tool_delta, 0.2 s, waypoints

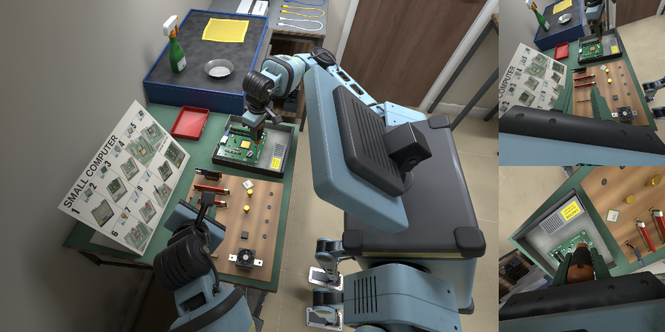R 31 736 669, 1 100 2, -57 2 -82, 33. L -104 585 311, 0 59 81, 81 47 -34, 35. Base. Camera 911, 0 81 59, 100 0 0

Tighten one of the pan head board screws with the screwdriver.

R500501503500499457467 L500500500 B500500500
